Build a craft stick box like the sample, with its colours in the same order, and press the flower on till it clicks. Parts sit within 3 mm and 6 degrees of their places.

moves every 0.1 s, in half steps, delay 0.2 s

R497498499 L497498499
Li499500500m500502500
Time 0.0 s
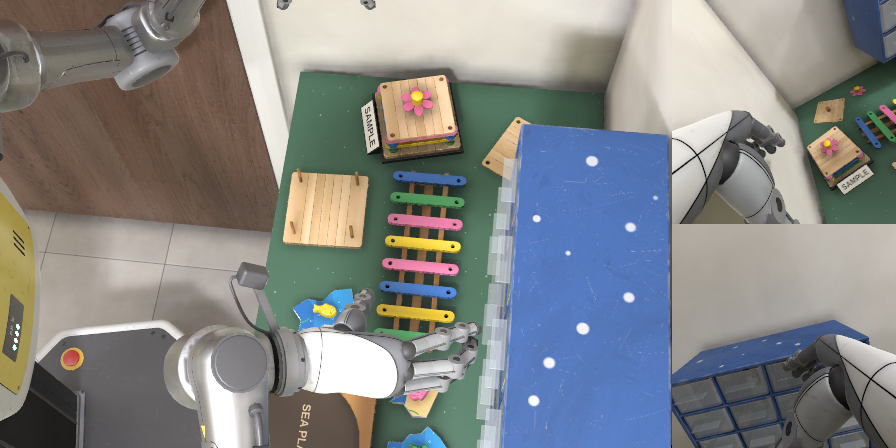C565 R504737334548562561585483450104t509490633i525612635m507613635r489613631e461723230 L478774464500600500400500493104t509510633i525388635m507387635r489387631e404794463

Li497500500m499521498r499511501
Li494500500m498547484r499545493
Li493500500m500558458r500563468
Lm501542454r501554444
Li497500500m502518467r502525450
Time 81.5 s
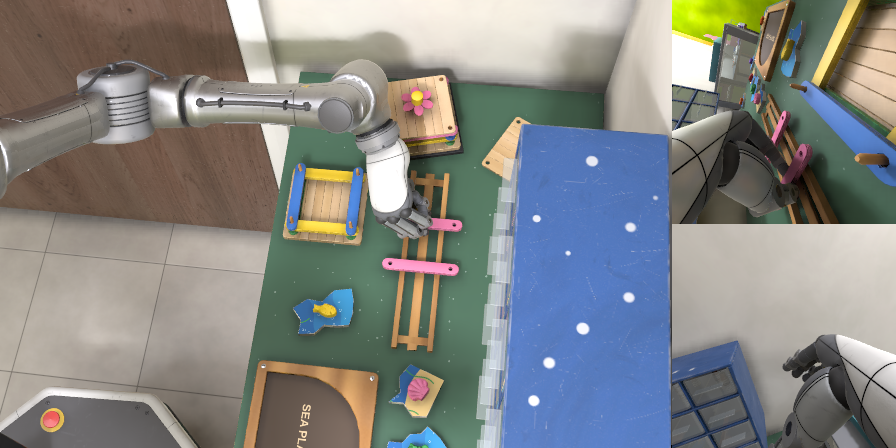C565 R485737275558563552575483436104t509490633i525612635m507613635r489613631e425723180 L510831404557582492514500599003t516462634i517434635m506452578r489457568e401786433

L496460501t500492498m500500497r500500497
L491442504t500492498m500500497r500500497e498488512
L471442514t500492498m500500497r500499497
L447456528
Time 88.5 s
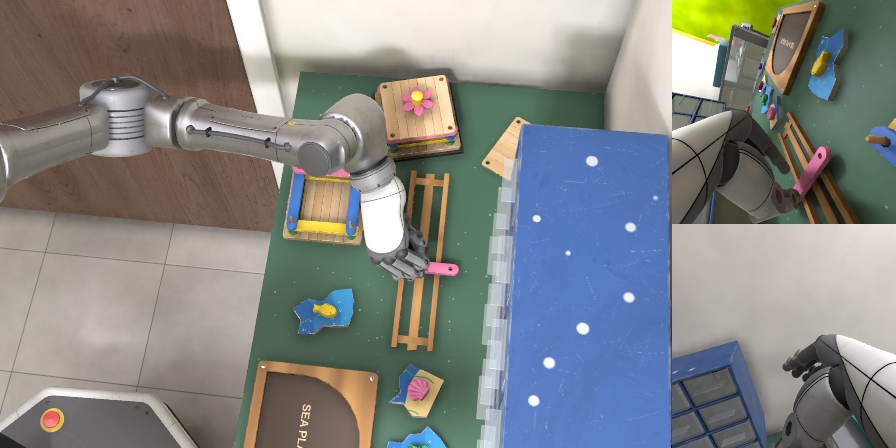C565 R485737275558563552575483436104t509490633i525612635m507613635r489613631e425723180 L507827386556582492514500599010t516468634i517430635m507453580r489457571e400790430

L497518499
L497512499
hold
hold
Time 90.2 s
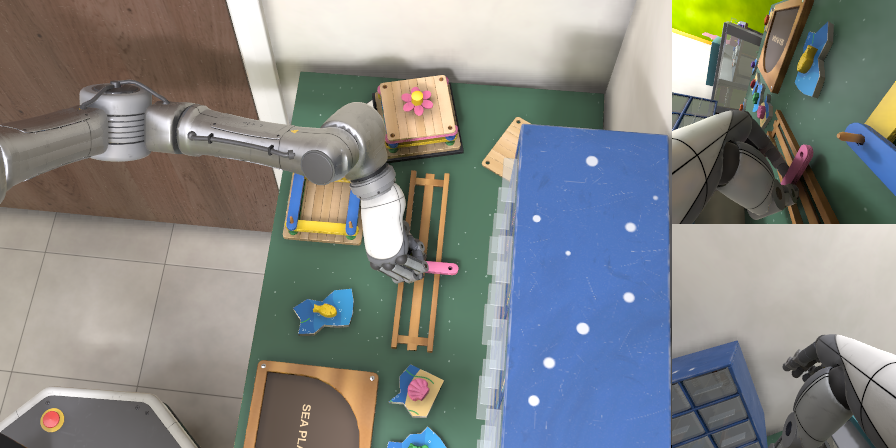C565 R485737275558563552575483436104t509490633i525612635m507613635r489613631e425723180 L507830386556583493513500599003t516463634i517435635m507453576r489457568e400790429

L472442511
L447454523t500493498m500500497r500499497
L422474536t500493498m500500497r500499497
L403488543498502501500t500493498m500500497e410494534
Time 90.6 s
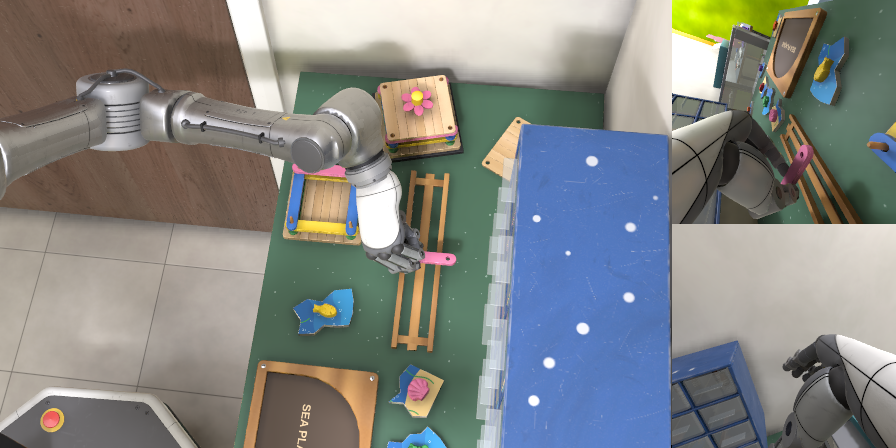C565 R485737275558563552575483437104t509490633i525612635m507613635r489613631e425723180 L504820388556583493513499599003t516462634i517435635m507453572r490457564e396787435

L394498547t500492498m500499498r500499498
L392500548t500492498m500499498
L405502542t500493498r499498499
L425502534498500501500t500493498m500499499
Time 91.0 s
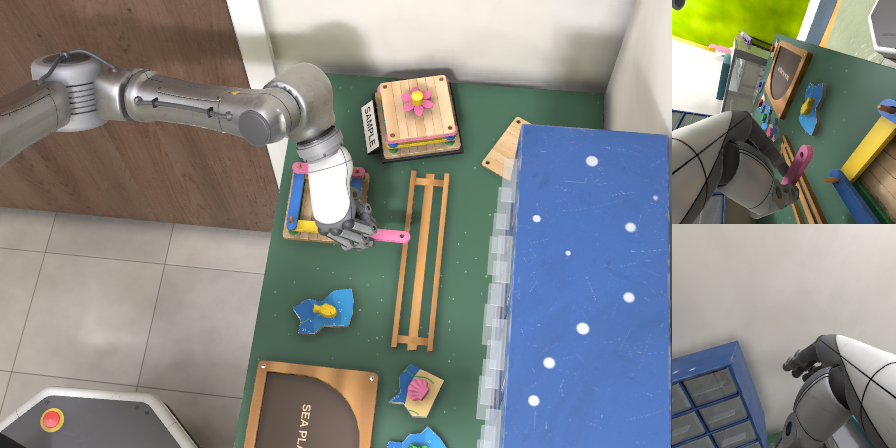C565 R485737275558562552575483437104t509490633i525612635m507613635r489613631e425723180 L484818397556583492514500599003t516462634i517434635m507452569r489455561e375785442

L451504522t500493498
L474508510t500493498
Lt500493498
Lt500493498
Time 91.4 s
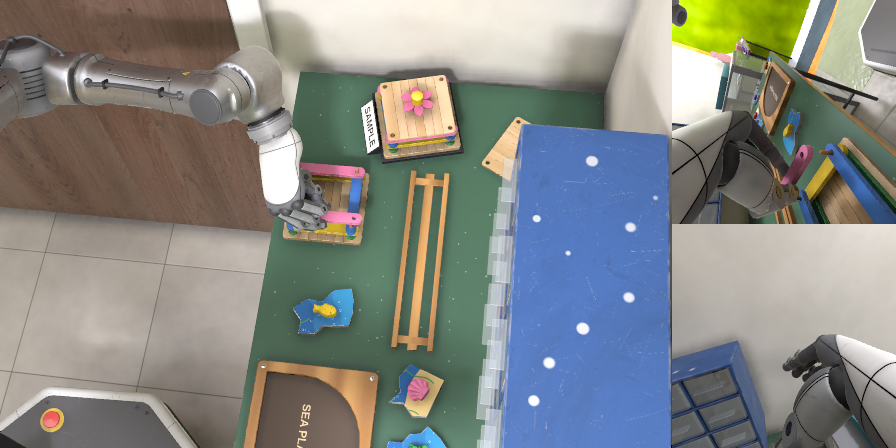C565 R485737275558562552575483436104t509490633i525612635m507613635r489613631e425723180 L471819403556583492514501599004t516462634i517434635m507451568r489453560e364782444

L497500499t500493498
Lt500493498
Lt500493498
L499500498502500499500t500493498
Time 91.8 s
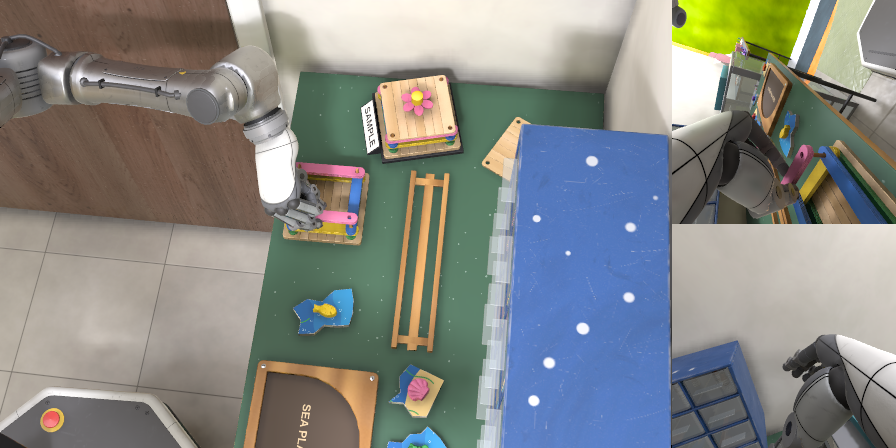C565 R485737275558563552575483436104t509490633i525612635m507613635r489613631e425723180 L470820404555583492514501599004t516462634i517434635m507451568r489453560e363783444

L499502496504498499500t500493498
L499504496t500493497
L497504497502500499500t499493497
L497502499t499493498
L497504499t499493498
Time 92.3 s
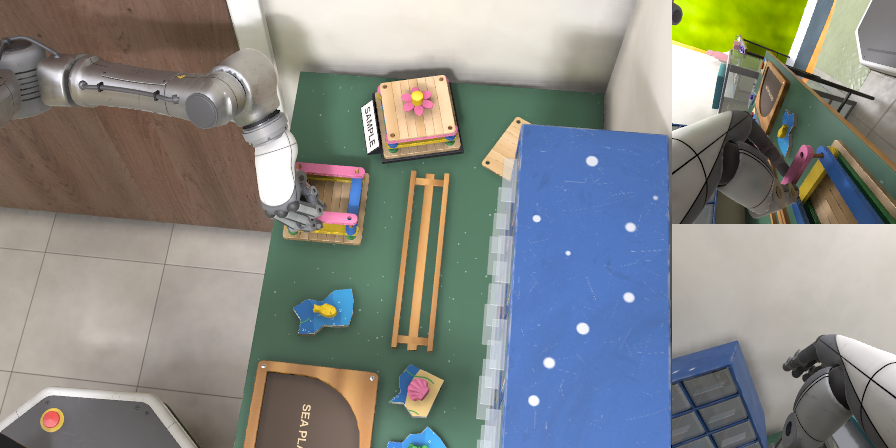C565 R485737275558563552575483436104t509490633i525612635m507613635r489613631e425723180 L470821403556583493513499599004t516462634i517434635m507451568r489453560e363783444

L499510498t499493498
L499516498t499492498
L498518501t499492498
L498516501t499492498
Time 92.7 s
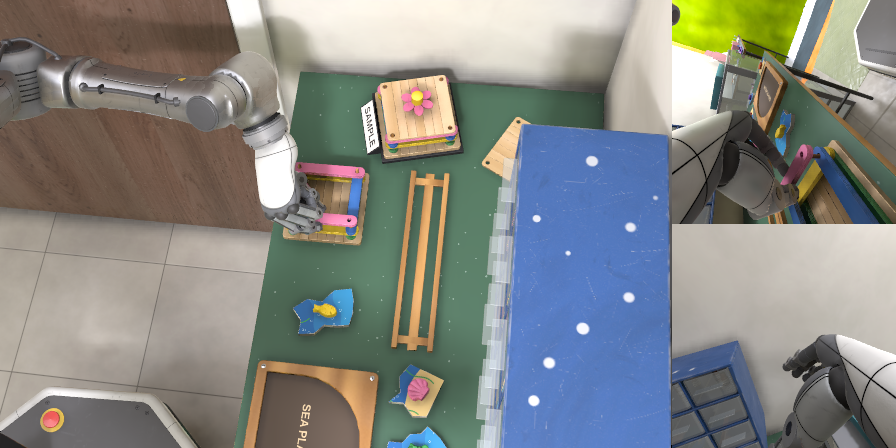C565 R485737275558563552575483436104t509490633i525612635m507613635r489613631e425723180 L470823403556583493514499599004t516463634i517435635m507451568r489453560e363784443

L497510499t499493498
Lt499493498
Lt499493498
Lt499493498
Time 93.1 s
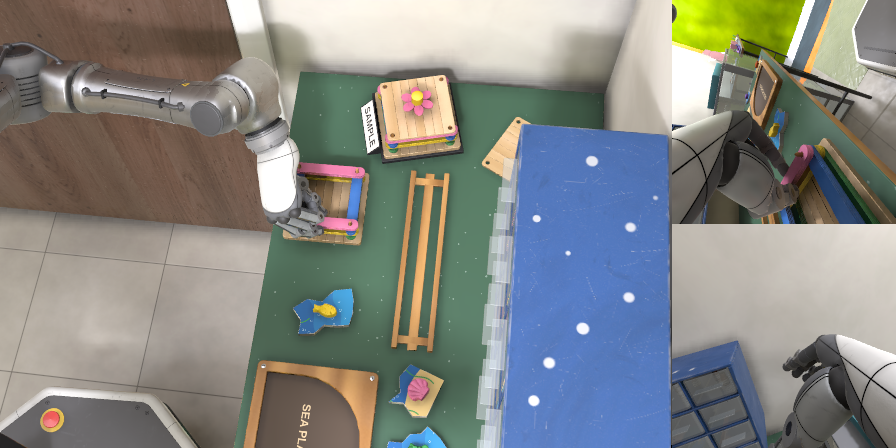C565 R485737275558563552575483436104t509490633i525612635m507613635r489613631e425723180 L470826403556583493514499599004t516462634i517434635m507451568r489453560e363785443

Lt499493498
Lt500496499i501504499
Lt500499500i500501500
Lt500501500i500499500
hold
Lt500501500i500499500
Lt500501500i500499500
Lt500503500i500497500
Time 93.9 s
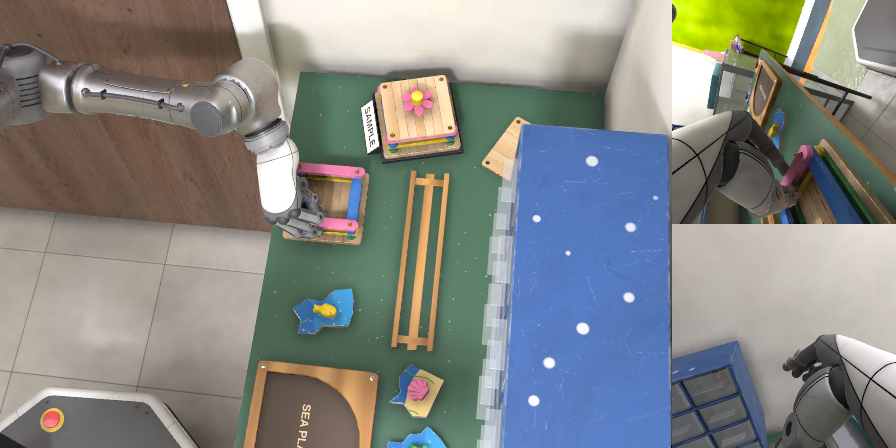C565 R485737275558563552575483436104t509490633i525612635m507613635r489613631e425723180 L470826403556583493514499599006t516464634i517433635m507451568r489453560e363785443

hold
Lt499504500m500501505r500502504
Lm500502508r500501506
L499492498t500503500m500503506r500501506
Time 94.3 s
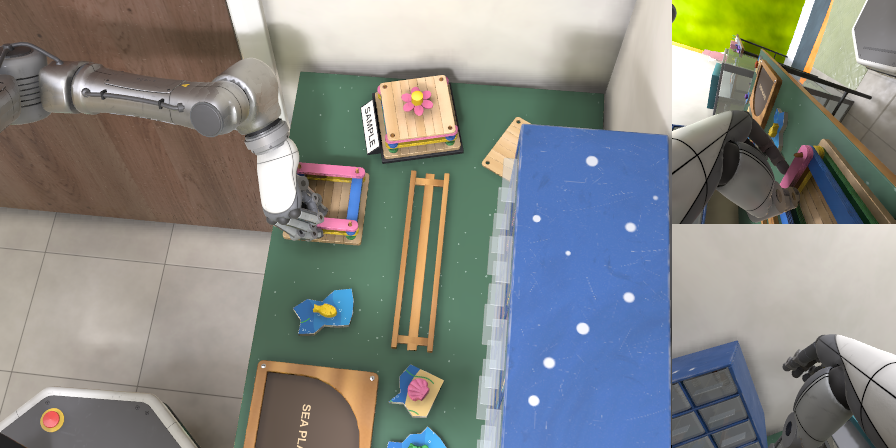C565 R485737275558563552575483436104t509490633i525612635m507613635r489613631e425723180 L470826403556583493514499599011t516467634i517430635m507451569r489454561e363785443

L499480498500498500500m499500505r501501506
L510466503500490500500i500499500m499500505
L527456509502478499500i499499500m500499504r500501504e516504498
L554458517501468497500r500501502e532514489
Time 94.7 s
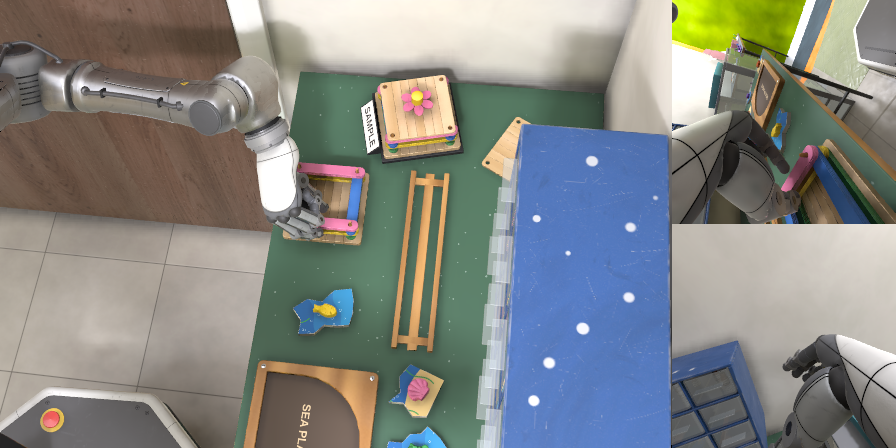C565 R485737275558563552575483436104t509490633i525612635m507613635r489613631e425723180 L471823404556583495511499599013t515470634i517429635m507453577r489456569e363784443

L581474524501464497500m500499502e553522481
L599488531499460498500
L608496534501460497500
L608498534501460497500
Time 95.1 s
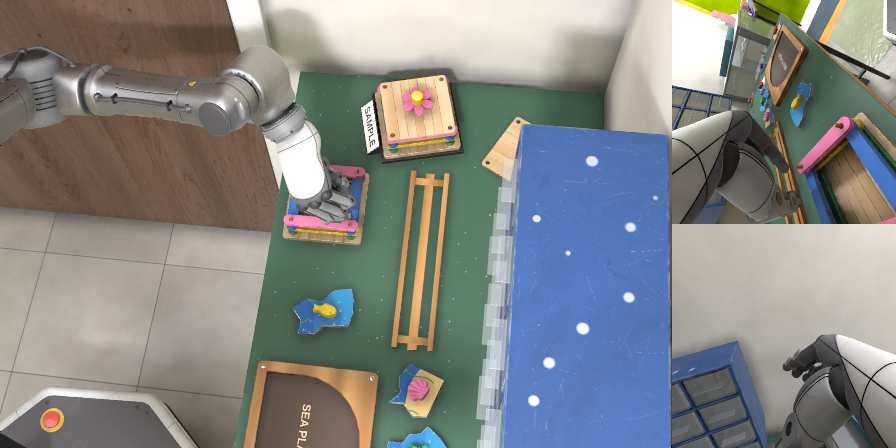C565 R485737275558563552575483436104t509490633i525612635m507613635r489613631e425723180 L486817409556583509487499599013t515470634i516428635m507453580r489457571e373787440

L610498533500458496500e588524456
L611496535500458496500e592522450
L610496533503460497500e595516447
L611496535503460497500e599508445
